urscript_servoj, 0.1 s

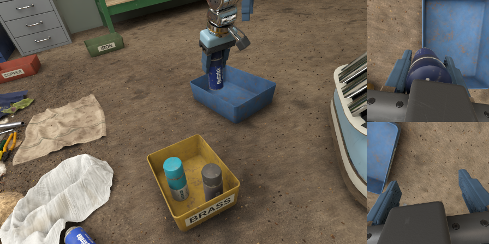R joints 10 49 -21 89 -5 36 -19, 539 -406 262, 0 0 -100, 0 -100 0, 94. L joints -24 78 -5 76 -20 17 -5, 601 -99 190, 24 -24 -94, -70 -72 0, 50. Torso joints 116. Camera 423 534 484, 36 -71 -61, -93 -34 -15
servoj([0.1816, 0.8544, -0.3588, 1.5469, -0.0902, 0.6312, -0.3358]) # right
rq_move(0) # right
servoj([-0.4155, 1.3585, -0.0926, 1.3202, -0.3483, 0.2895, -0.0880]) # left
rq_move(118) # left
set_torso([0.116])

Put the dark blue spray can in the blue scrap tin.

servoj([-0.4882, 1.4932, -0.0953, 1.1423, -0.3218, 0.3444, -0.0354]) # left
rq_move(133) # left
